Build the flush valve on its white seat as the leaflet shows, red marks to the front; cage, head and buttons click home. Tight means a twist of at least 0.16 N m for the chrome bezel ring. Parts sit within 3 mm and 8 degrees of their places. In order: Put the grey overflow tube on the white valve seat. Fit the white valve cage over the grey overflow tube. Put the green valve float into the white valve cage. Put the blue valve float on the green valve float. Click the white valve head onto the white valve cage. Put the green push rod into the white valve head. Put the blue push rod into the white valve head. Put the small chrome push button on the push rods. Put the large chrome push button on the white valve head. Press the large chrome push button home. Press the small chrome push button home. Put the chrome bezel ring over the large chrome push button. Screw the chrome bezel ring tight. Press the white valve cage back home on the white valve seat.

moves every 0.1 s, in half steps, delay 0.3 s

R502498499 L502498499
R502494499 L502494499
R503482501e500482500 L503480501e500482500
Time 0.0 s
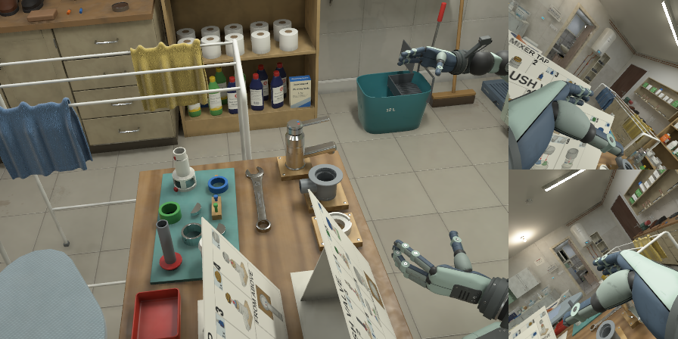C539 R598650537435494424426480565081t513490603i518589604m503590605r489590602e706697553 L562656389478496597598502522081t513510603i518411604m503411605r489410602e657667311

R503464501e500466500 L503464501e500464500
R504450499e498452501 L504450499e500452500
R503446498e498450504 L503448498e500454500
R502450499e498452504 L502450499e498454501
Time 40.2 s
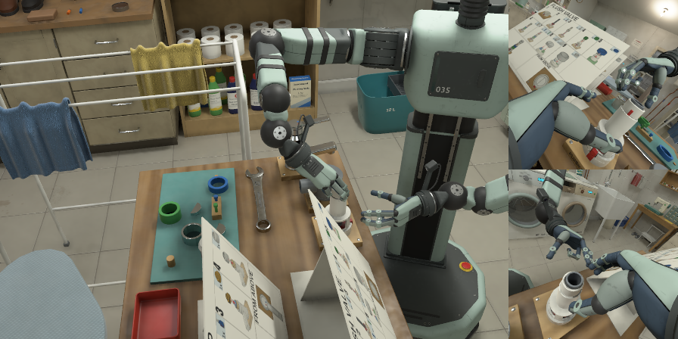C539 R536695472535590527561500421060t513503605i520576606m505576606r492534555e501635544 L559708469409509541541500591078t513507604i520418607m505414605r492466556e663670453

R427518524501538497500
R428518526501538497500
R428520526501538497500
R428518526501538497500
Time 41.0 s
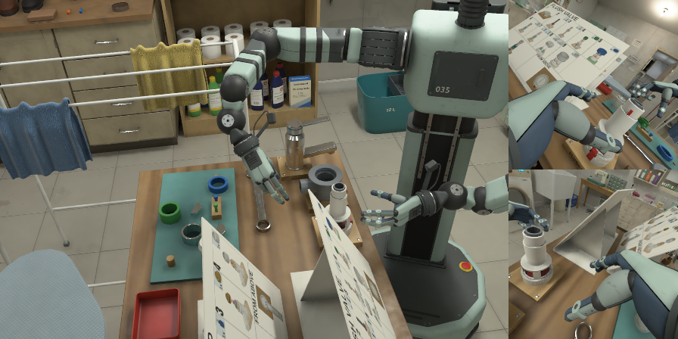C539 R502700481549587505510500401076t513494605i520581607m506584605r492534555e501643564 L559708469409509541541500591078t513507604i520418607m505414605r492466556e663670453

R428518526499536498500
R428518526501536497500
R428518526501538497500
R429518525499538498500
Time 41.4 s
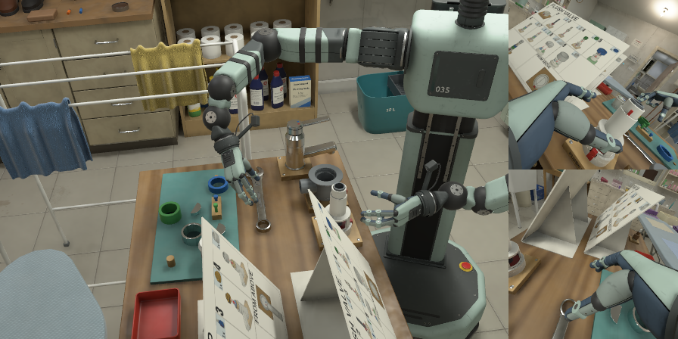C539 R486704486550586491483500401076t513494605i520581607m506584605r492534555e502646570 L559708469409509541541500591078t513507604i520418607m505414605r492466556e663670453

R429518525497538499500
R429518527497538499500
R431518526498538497500
R431518526498538497500
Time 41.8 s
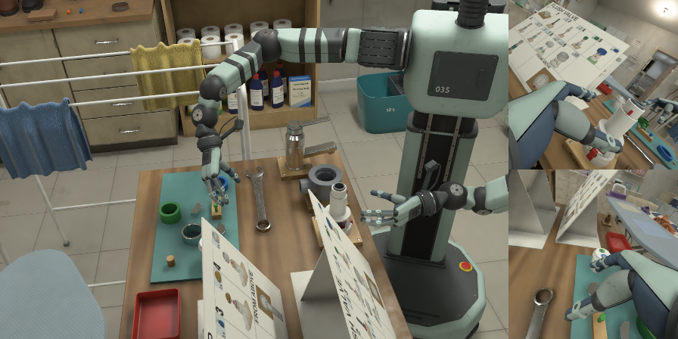C539 R471708490548585478458501409076t513494605i520581607m506584605r492534555e503648572 L559708469409509541541500591078t513507604i520418607m505414605r492466556e663670453

R429518525497538499500
R429518525497538499500
R431518526497538499500
R431518526499538498500
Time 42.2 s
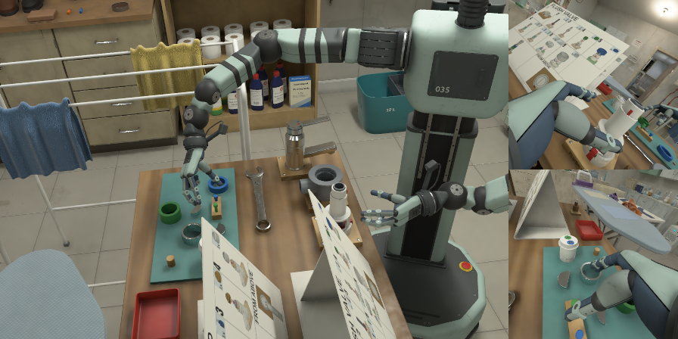C539 R457712494543584466437501422076t513494605i520581607m506584605r492534555e503649573 L559708469409509541541500591078t513507604i520418607m505414605r492466556e663670453

R432518525497538499500
R439514521497534499500
R449512518498530501500
R468506513498520501500
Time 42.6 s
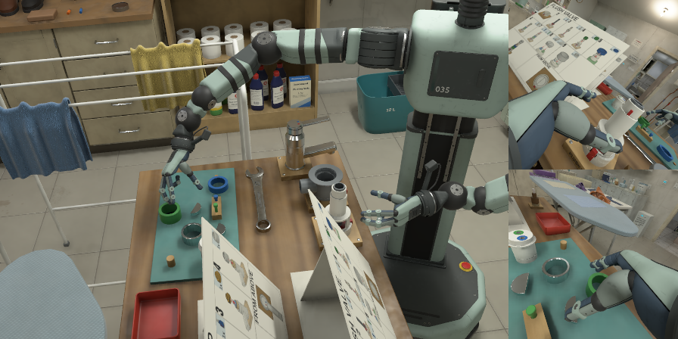C539 R439717500531583454417501445076t513494605i520582607m506584605r492534555e502649569 L559708469409509541541500591078t513507604i520418607m505414605r492466556e663670453

R481502508498514501500
R493500505
hold
R504496502
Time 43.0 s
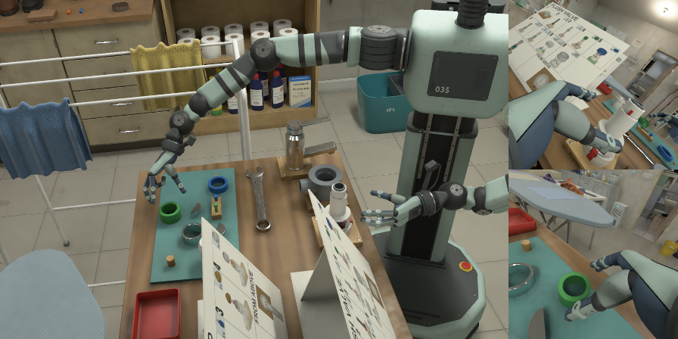C539 R428720503521582447407500463076t513494605i520582607m506584605r492534555e501650562 L559708469409509541541500591078t513507604i520418607m505414605r492466556e663670453

hold
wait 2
R507494503
hold
hold
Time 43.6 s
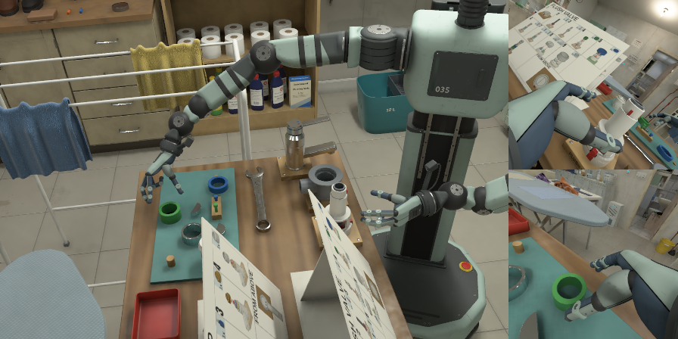C539 R426721503520582446406500465076t513494605i520582606m506584605r492534555e501651561 L559708469409509541541500591078t513507604i520418607m505414605r492466556e663670453

hold
R509502496
R512510486t500501500i500503499m500499500
R514522478t500504500i500500499m500496500
R514530475i500500499
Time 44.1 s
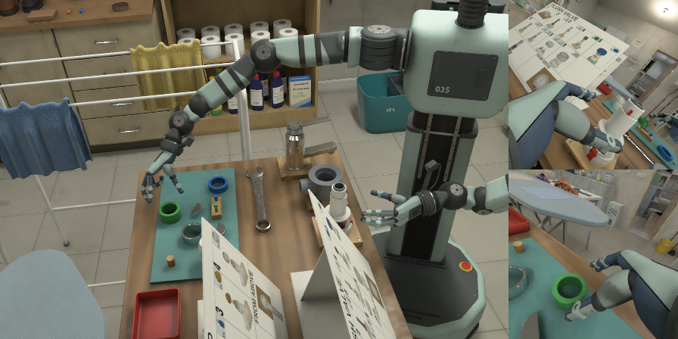C539 R426720504520582446406500465076t513494605i520583606m506584605r492534555e501650561 L559708469409509541541500591078t513507604i520418607m505414605r492466556e663670453

R514528478t500503500i500501499m500495500
R510518486t500503500m500495500
R508508494t500503500m500495500
Rt500503500i501507498m500495500
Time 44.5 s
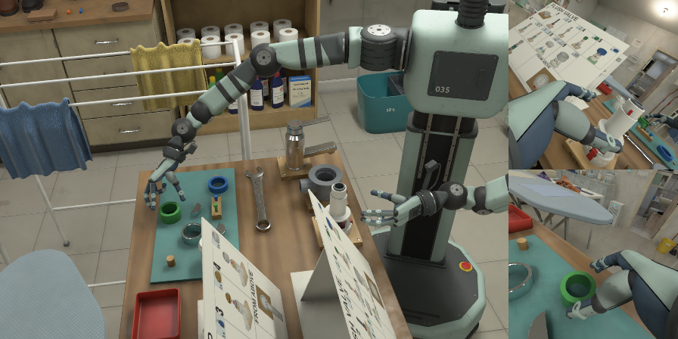C539 R428725499520582446406500465070t513498605i519580607m505581605r492534555e501653558 L559708469409509541541500591078t513507604i520418607m505414605r492466556e663670453

Rt500503500i501508498m500495500
Rt500503500m500495500
Rt500503500m500495500
Rm500495500
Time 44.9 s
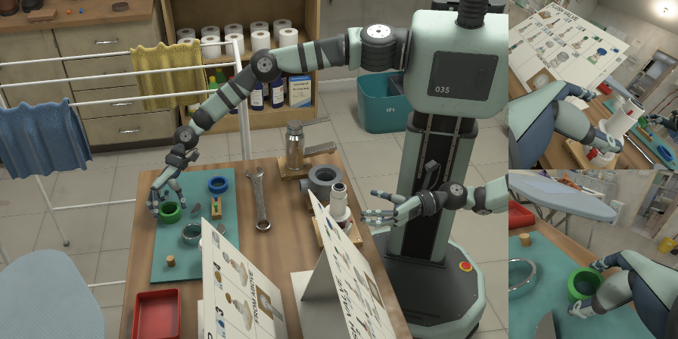C539 R429728497520582446406500465064t513501605i519580607m505575605r492534555e501655555 L559708469409509541541500591078t513507604i520418607m505414605r492466556e663670453

Rt500501500i500499501m500499500
Rt500508500i499495501m500496499r500500499
Rt500515499i499493502m500493498r500500497
Rt500517499i499493502m500492498
Rt500516499i500493501m500489498
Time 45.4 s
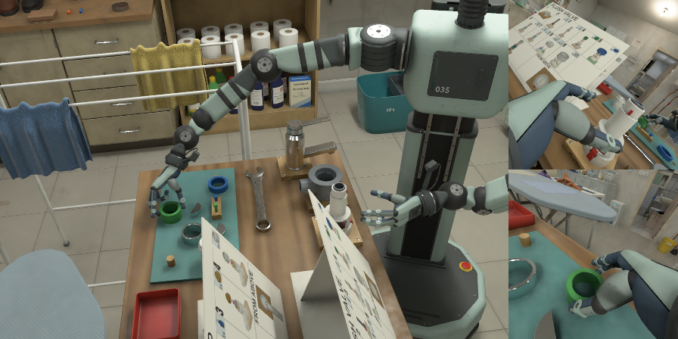C539 R429728497520582446406500465063t513503605i520587605m505570606r492534555e501655555 L559708469409509541541500591078t513507604i520418607m505414605r492466556e663670453

Rm500487498r500500498
Rr500500498
Ri500499500m500486498r500500498
hold
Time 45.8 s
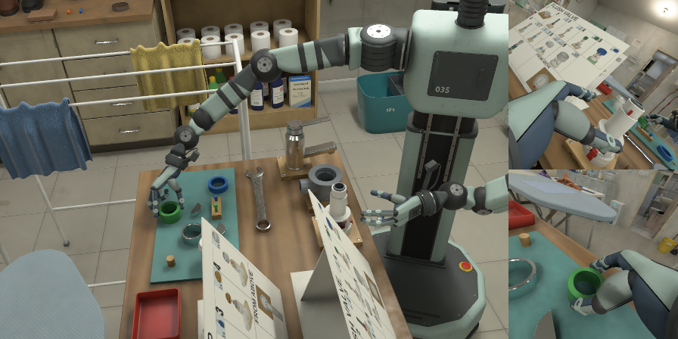C539 R429728497520582446406500465055t513508605i519578607m505572605r492534552e501655555 L559708469409509541541500591078t513507604i520418607m505414605r492466556e663670453

Rr500500498
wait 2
R503484501r500501499
R506472501
R514452500500498500500
R529440497500492500500r500501499
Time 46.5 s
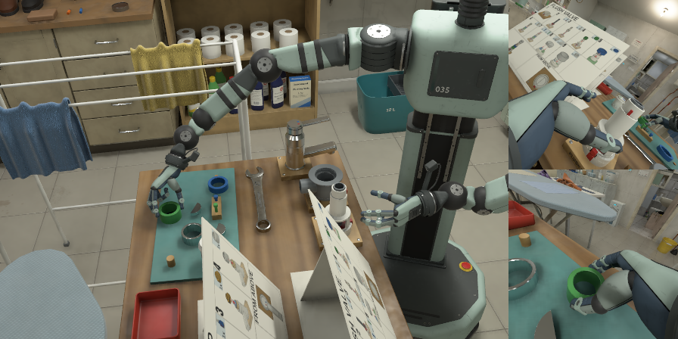C539 R429728497520582446406500465053t513508605i519575607m506572605r492534549e501655555 L559708469409509541541500591078t513507604i520418607m505414605r492466556e663670453

R559442491500484500500
R589452484500476500500
R604456479500472500500e520522574
R606456480500470500500e520516557
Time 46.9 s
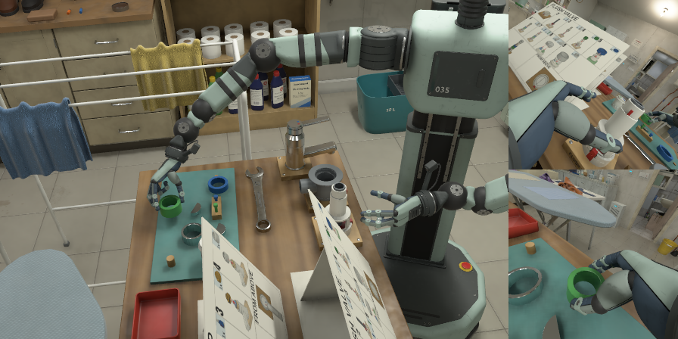C539 R431721497521582447407500464053t513508605i519575607m506572606r492535548e501649563 L559708469409509541541500591078t513507604i520418607m505414605r492466556e663670453

R604458481500470500500
R601458481500470500500
R601460481500472500500
R601460481500472500500
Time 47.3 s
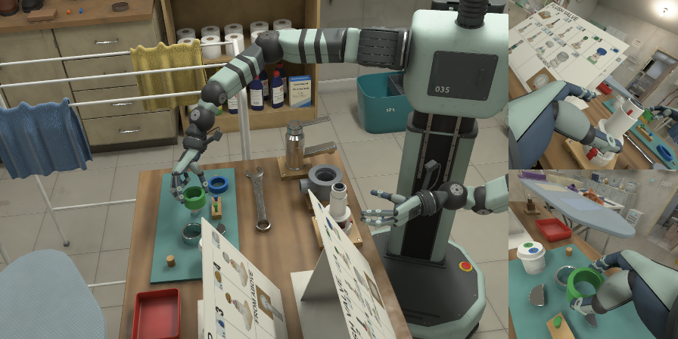C539 R451712493530582451415500448053t513508605i519575607m506572606r492536547e505652579 L559708469409509541541500591078t513507604i520418607m505414605r492466556e663670453

R601460481499472498500
R601460481501472497500
R603462480502472499500
R603460480500470500500
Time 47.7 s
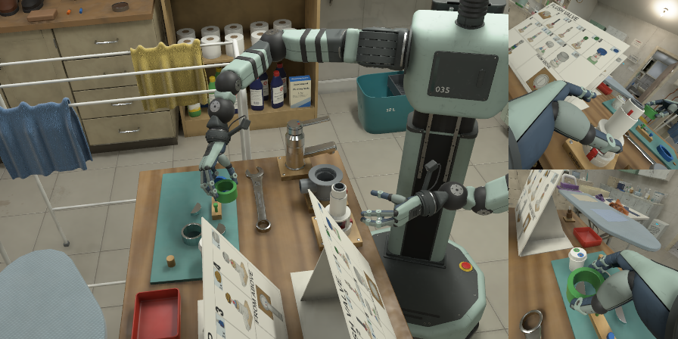C539 R472704489539582458427499432053t513508605i519575607m506572606r492536547e508654585 L559708469409509541541500591078t513507604i520418607m505414605r492466556e663670453

R603460480500470500500
R601460481499472498500
R603462480500472500500
R601462481500472500500
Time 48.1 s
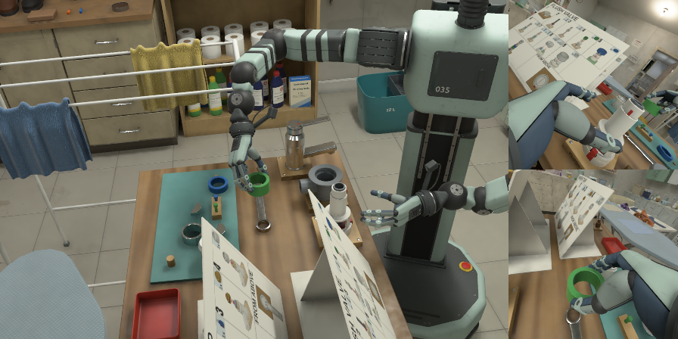C539 R493696485547582467442500418053t513508605i519575607m506572606r492536547e508654586 L559708469409509541541500591078t513507604i520418607m505414605r492466556e663670453

R603460480500472500500t498515499
R601460481499472498500
R600462482499472498500
R591468483500476500500
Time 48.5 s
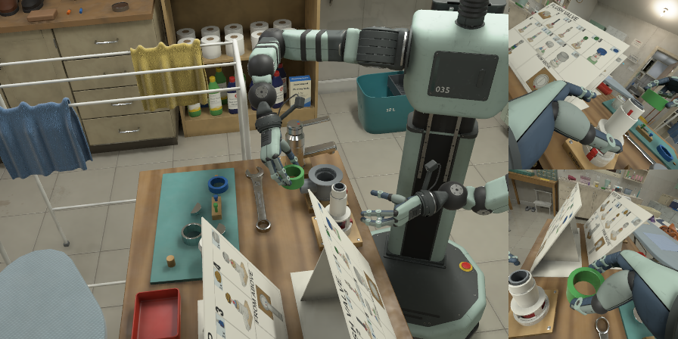C539 R511690482552582476458500409053t513508605i519575607m506572606r492536547e507652583 L559708469409509541541500591078t513507604i520418607m505414605r492466556e663670453

R567492488500482500500
R541518493500490500500
R519532499
R507528503500498500500t501515498
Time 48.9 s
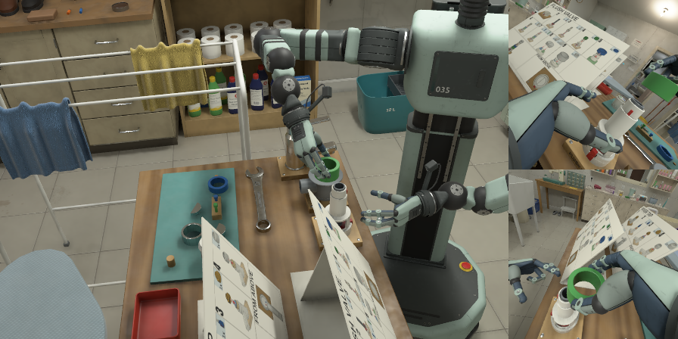C539 R534682478556582487478500402053t512508605i519575607m506572606r492536547e504648575 L559708469409509541541500591078t513507604i520418607m505414605r492466556e663670453

R502516503
hold
hold
hold
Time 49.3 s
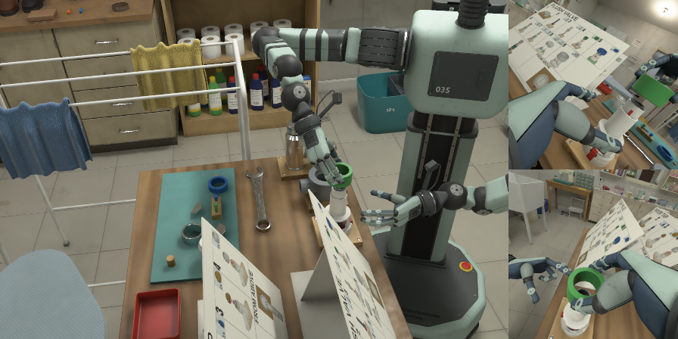C539 R539686477557582490483500401053t512508605i519575607m506572606r492536547e503647573 L559708469409509541541500591078t513507604i520418607m505414605r492466556e663670453

hold
hold
R500500500
hold
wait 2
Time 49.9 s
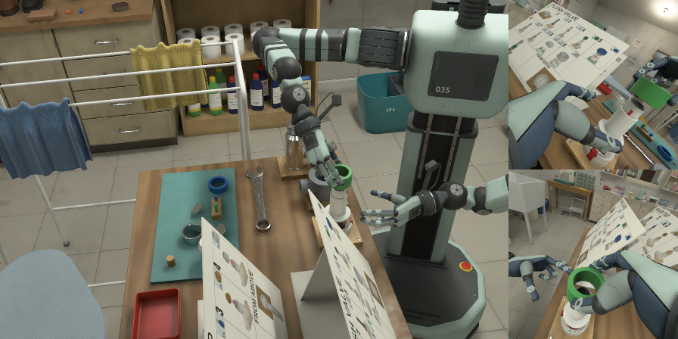C539 R539687477557582490483500401053t513508605i519575607m506572606r492536547e503647574 L559708469409509541541500591078t513507604i520418607m505414605r492466556e663670453

R504504502498500501500
R506512501496500501500
R506528501
R503540501498500501500
R503550501
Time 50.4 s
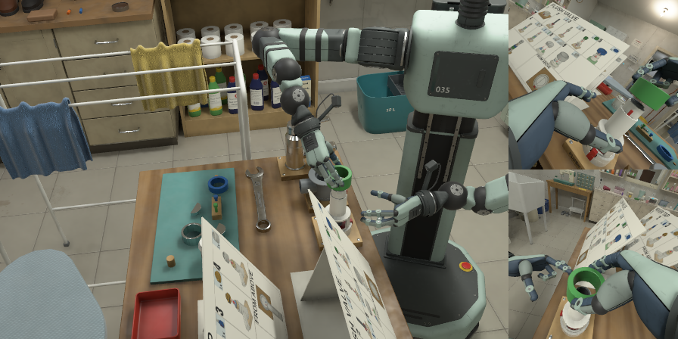C539 R539688477556582490483499401053t513508605i519575607m506572606r492536547e503647574 L559708469409509541541500591078t513507604i520418607m505414605r492466556e663670453

R503552501
R504554502
R502552503
R501546502
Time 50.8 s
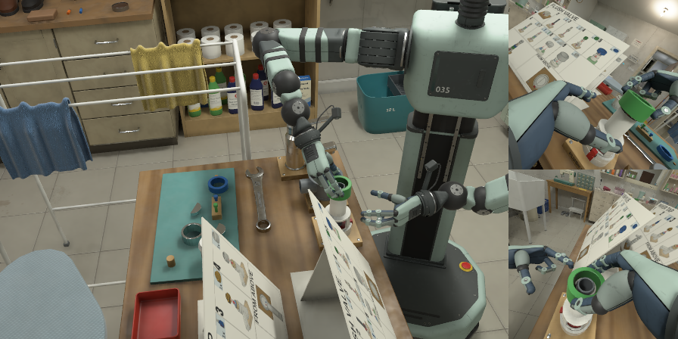C539 R539697476556582489483498401053t513508605i519575607m506572606r492536547e503648574 L559708469409509541541500591078t513507604i520418607m505414605r492466556e663670453

R503538501
R504528502
R503518501
hold
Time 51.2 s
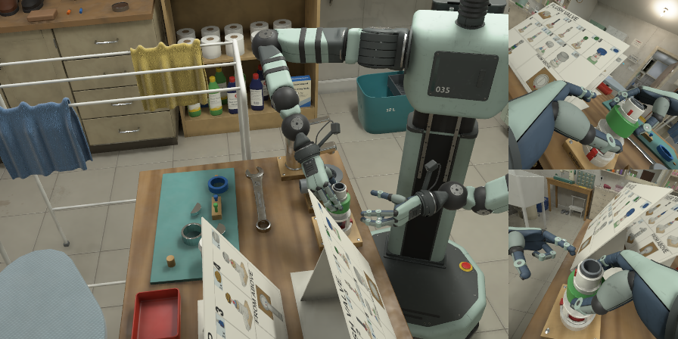C539 R539708476556582489483498401053t513508605i519575607m506572606r492536547e503648572 L559708469409509541541500591078t513507604i520418607m505414605r492466556e663670453

hold
R502498503t499514499
hold
Rt499511499m500489498
